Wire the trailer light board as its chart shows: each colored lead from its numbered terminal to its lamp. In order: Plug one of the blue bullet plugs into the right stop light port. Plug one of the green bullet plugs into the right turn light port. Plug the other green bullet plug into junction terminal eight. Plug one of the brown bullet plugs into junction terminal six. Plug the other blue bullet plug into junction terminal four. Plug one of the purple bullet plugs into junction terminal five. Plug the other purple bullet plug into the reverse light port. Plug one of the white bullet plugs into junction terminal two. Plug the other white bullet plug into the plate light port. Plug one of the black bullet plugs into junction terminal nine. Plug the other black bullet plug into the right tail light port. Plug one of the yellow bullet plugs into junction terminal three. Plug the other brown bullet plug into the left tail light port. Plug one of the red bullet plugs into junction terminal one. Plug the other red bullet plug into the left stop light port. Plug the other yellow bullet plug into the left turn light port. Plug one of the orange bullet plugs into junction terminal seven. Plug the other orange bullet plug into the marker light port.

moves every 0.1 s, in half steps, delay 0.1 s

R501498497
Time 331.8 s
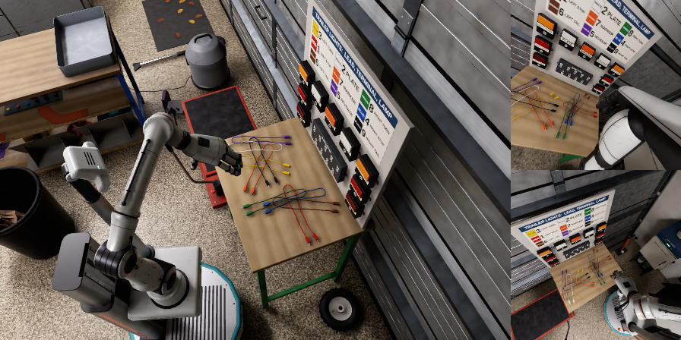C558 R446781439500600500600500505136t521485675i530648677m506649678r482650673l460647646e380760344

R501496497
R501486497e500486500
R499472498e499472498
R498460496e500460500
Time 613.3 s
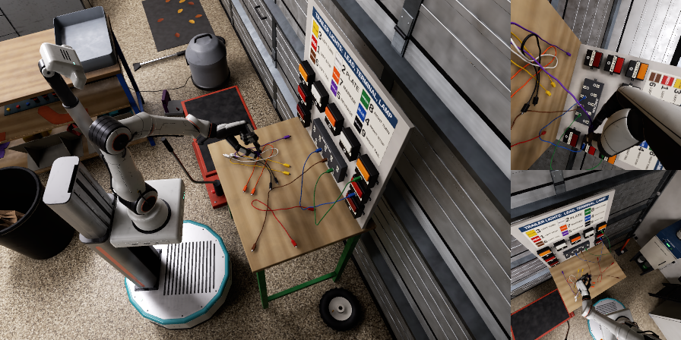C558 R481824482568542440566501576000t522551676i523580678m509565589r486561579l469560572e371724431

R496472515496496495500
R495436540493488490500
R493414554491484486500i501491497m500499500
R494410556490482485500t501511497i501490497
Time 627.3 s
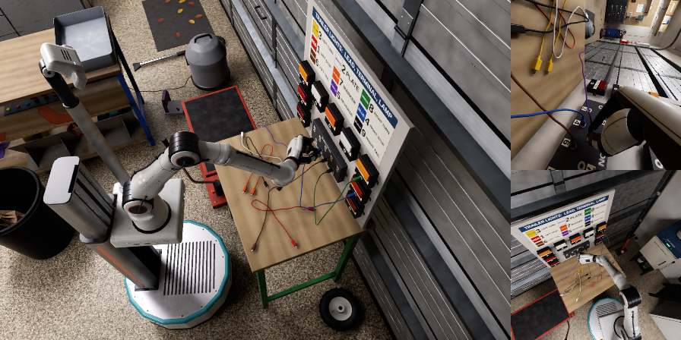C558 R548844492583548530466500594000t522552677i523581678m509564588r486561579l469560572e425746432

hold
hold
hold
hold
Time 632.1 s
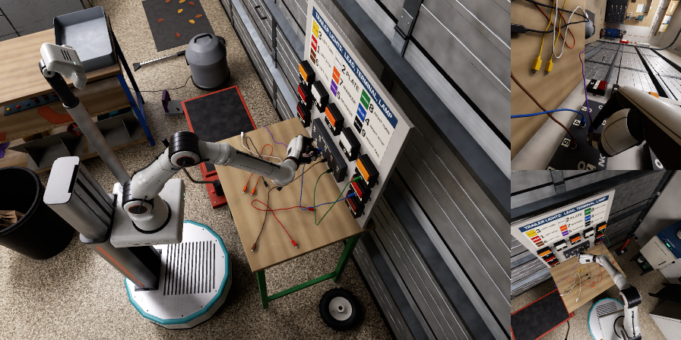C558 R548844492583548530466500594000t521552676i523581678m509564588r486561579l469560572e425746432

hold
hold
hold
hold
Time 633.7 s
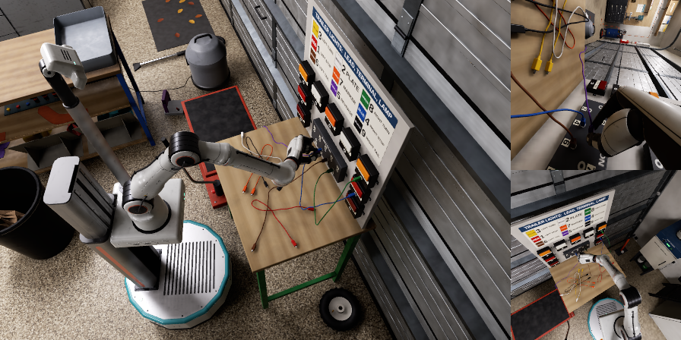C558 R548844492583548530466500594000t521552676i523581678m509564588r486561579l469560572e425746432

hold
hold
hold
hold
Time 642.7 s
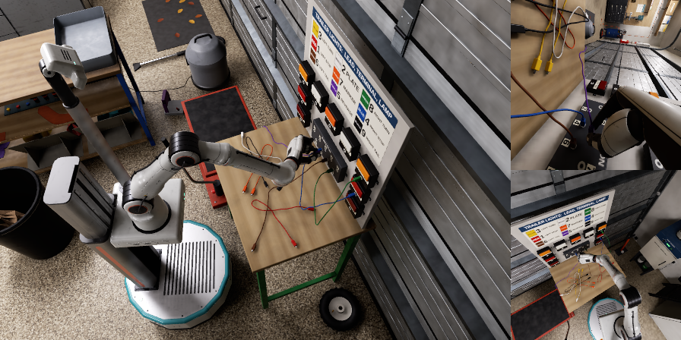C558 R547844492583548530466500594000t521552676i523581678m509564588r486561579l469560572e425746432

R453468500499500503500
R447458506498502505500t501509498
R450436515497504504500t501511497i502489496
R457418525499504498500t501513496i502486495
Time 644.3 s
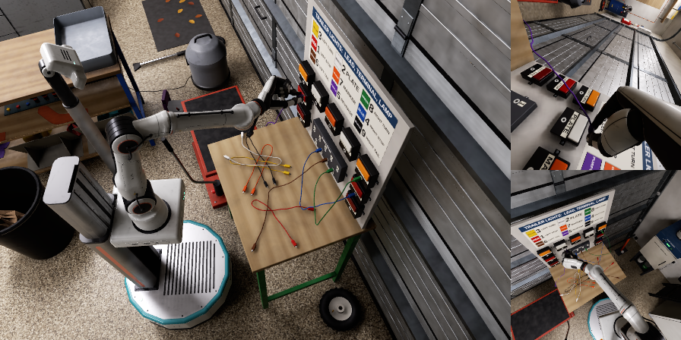C558 R526775517596524516483501599000t521551676i523581678m509564588r486561579l469560572e382725431

R495400509503504483500t501509498i501491498
R499406503502502481500t501511497i501489497
R501414497503502483500t502513496i502486495
R502422495504502485500t502515495i503484494
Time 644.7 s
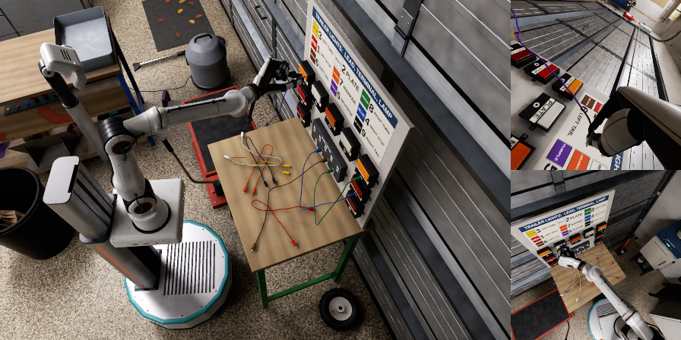C558 R526753519598511514486501599000t521552676i523581678m509564588r486561579l469560572e377724430

R502430495501502488500t501509497i501491497
R502440495501500493500
R501454493t501510497i501490497
R501464493501500497500t502512496i502488496
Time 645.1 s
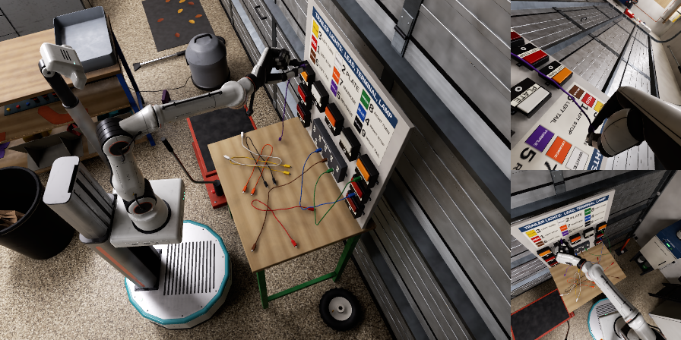C558 R526739518599505513487500599000t521551676i523581678m509564588r486561579l469560572e375724429

R500480496t501509497i501491497
hold
hold
hold
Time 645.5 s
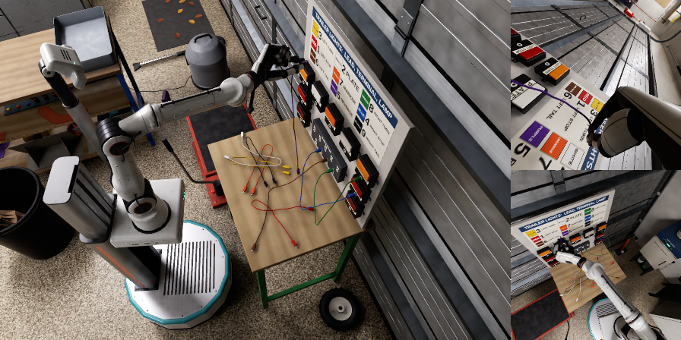C558 R527736518599504513487500599000t521551676i523580678m509564588r486561579l469560572e375724429

hold
R497498495
hold
hold
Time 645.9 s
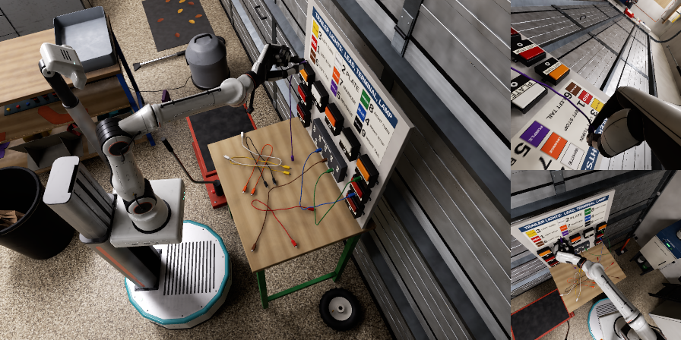C558 R527736518599504513487500599000t521551676i523580678m509564588r486561579l469560572e375724429

hold
hold
hold
hold
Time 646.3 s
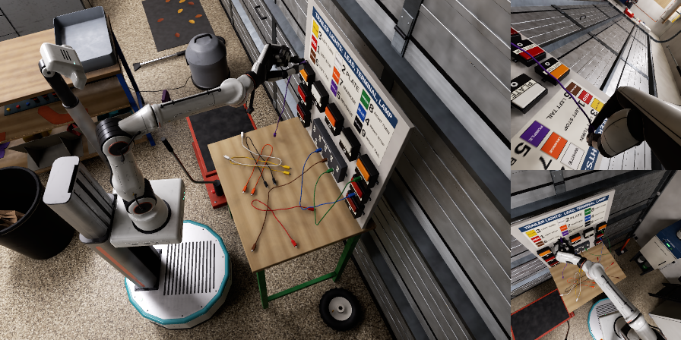C558 R527736518599504513487500599000t521551676i523581678m509564588r486561579l469560572e375724429

hold
hold
R479522499
R461548501
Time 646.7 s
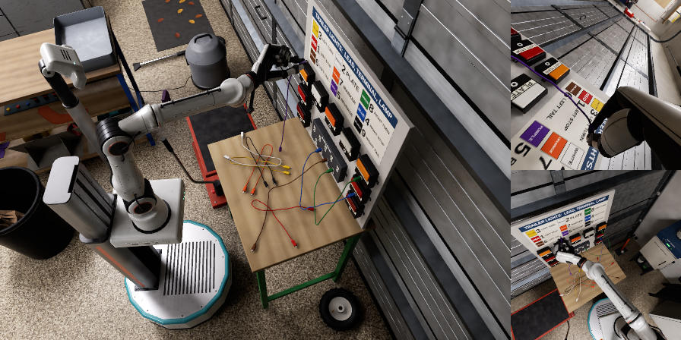C558 R526736518599504513487500599000t521551676i523580678m509564588r486561579l469560572e375724429

R447566501498500501500t502512497i502489497
R442576499497498504500t502514496i502487496m500500501
R442586490495496509500t503516495i503485495
R443590483493494512500t503517494i503483493
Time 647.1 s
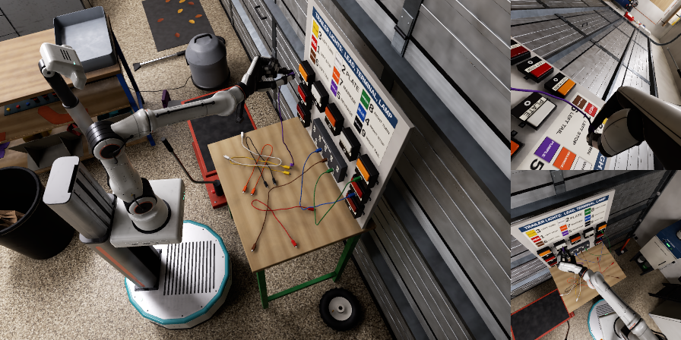C558 R515752518599505514486501599000t521552676i523581678m509564589r486561579l469560572e369723426

R446594475491492513500t503519494i503481493
R450592471493490512500t503520493i503480492
R456594464494490514500
R460596459493492517500
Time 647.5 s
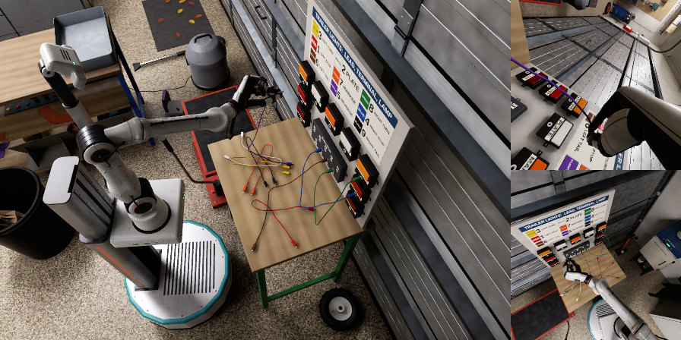C558 R503773513597515520479505598000t522552676i523580678m509564589r486561579l469560572e362723422

R470596457493494519500
R483598455493496519500
R500600453493498521500
R516600455493498523500
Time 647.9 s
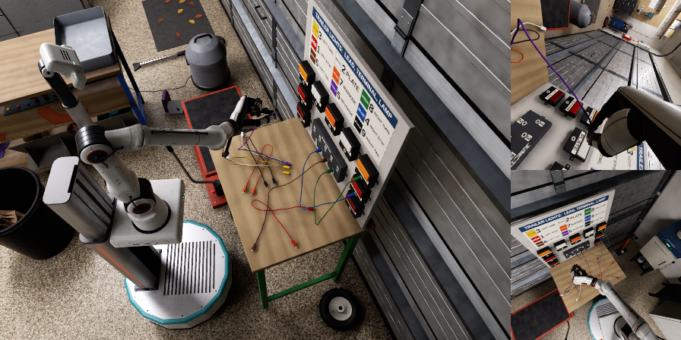C558 R498794504594527523474507596000t522552676i523580678m509564589r486561579l469560572e361723422

R530594457495498522500
R542592458497500521500t502517494i502483494
R551588458497500521500t503515495i502485495
R559584461499498521500t502509498i501492498m500501499
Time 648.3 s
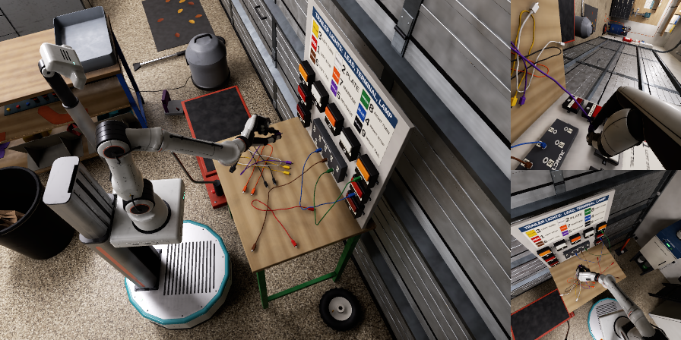C558 R505816495588542523472505596000t522552676i523580678m509564589r486561579l469560572e374724427

R565578464500498518500t502509497i502490497
R571574468501496515500t502511497i502488496
R577566476501494511500t501510497i501489496
R582560485502494508500t502512497i502488496
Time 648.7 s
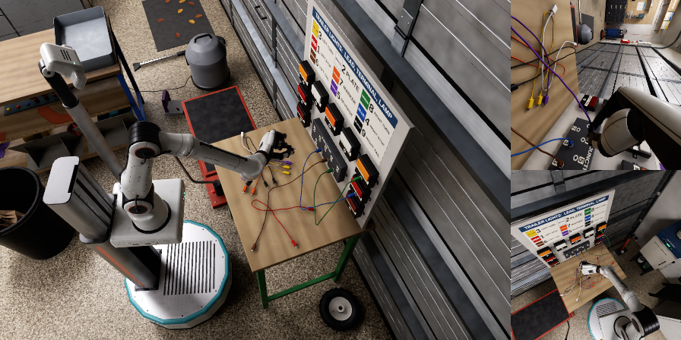C558 R520834488581553526468501595000t522552676i523581678m509565588r486561579l469560572e397729429

R581542498502494504500t502514495i502486495m500499501
R579526506501494497500t502517494i502484494
R567510514502496495500t503519494i503482494
R558502519502500495500t503520493i504480493
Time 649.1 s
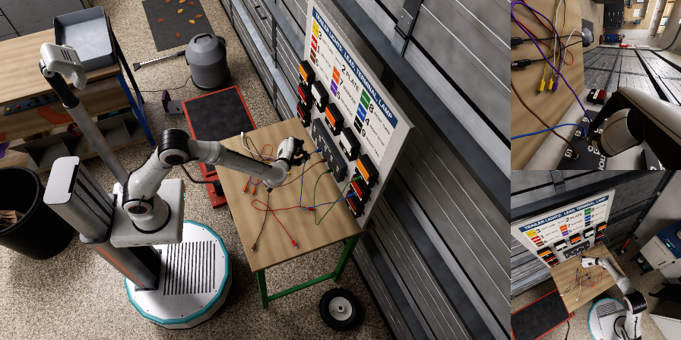C558 R537843489578555531463500593000t522552676i523580678m509564589r486561579l469560572e418740430

R549498519500500496500
R536496516i503480492
R519494507
hold
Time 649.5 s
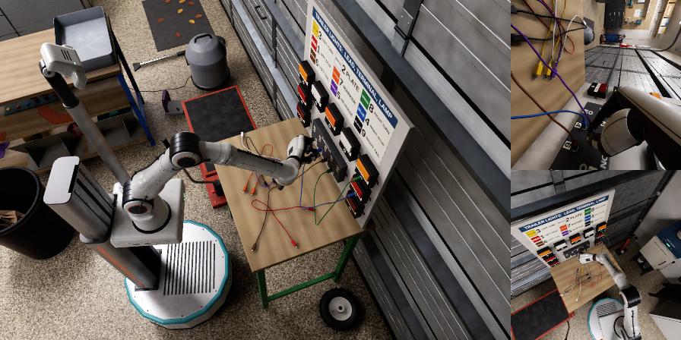C558 R547844492578554531463500593000t522552676i524580678m509564589r486561579l469560572e426747431

R497496499t502517495i502483494
Rt502511497i501489497m500501499
Rt501508497i500492497
hold
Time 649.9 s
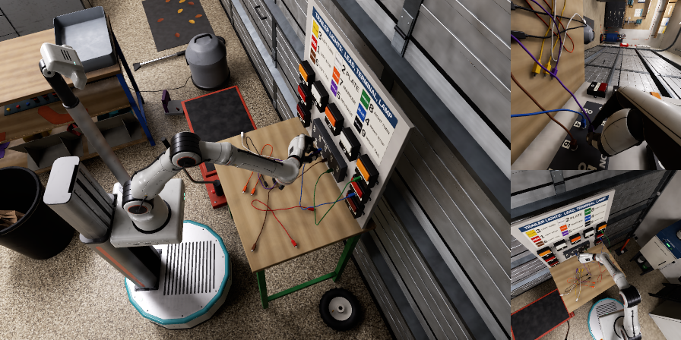C558 R548844492579553531463500593000t522552676i523581679m509564589r486561579l469560572e426747431

R497496499i501491497
Rm500499501
hold
hold
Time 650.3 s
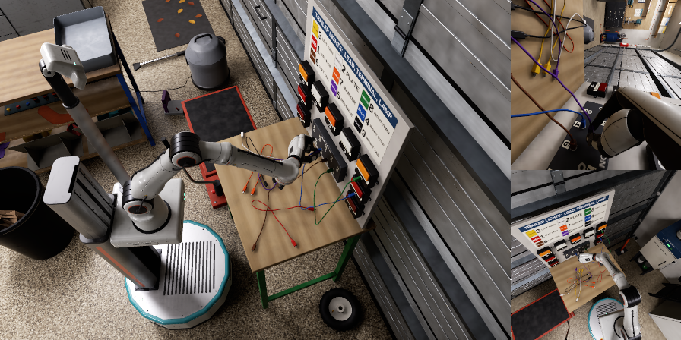C558 R548844492579553531463500593000t522551676i523581678m509564589r486561579l469560572e426747432

hold
hold
hold
hold
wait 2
